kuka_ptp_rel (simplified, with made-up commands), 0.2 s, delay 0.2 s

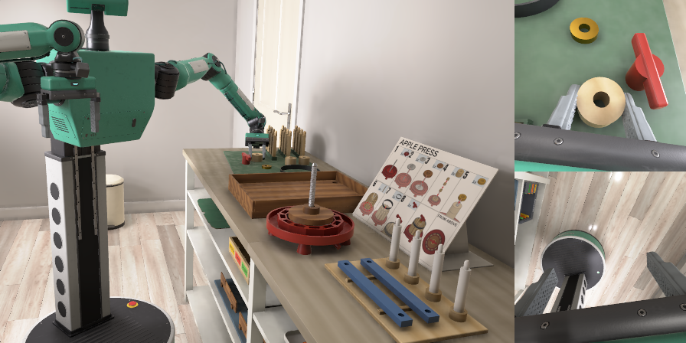R joints 119 67 -101 120 -72 98 -127, 463 -326 322, 0 0 -100, 0 -100 0, 110. L joints 70 115 -129 67 -5 74 -139, 116 765 34, 51 -53 -67, -72 -69 0, 50. Torso joints 690. Base. Camera 1496 -883 530, -62 74 -26, 76 65 5

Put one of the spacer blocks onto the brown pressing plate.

R: PTP_REL {A1 -0.01, A2 -0.12, A3 0.00, A4 -0.06, A5 0.01, A6 0.00, A7 0.05}
L: PTP_REL {A1 -3.82, A2 2.31, A3 6.83, A4 7.22, A5 -1.76, A6 -3.78, A7 4.27}
L: GRIP(40.2)
